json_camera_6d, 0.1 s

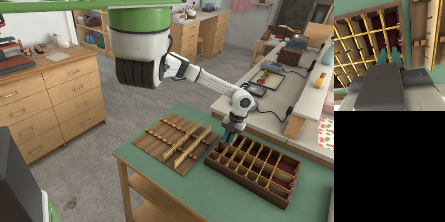R 291 150 1011, -19 89 42, -79 -39 47, 18. Base. Camera 1616, 4 -81 -59
{"arm": {"position": [0.291, 0.150, 1.011], "rotation": [-0.583, 0.241, -0.776, -0.790, -0.391, 0.472], "gripper": 0.018}, "base": [0.000, 0.000, 0.000]}

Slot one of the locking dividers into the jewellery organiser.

{"arm": {"position": [0.263, 0.130, 1.008], "rotation": [-0.598, 0.317, -0.736, -0.790, -0.386, 0.475], "gripper": 0.018}, "base": [0.000, 0.000, 0.000]}
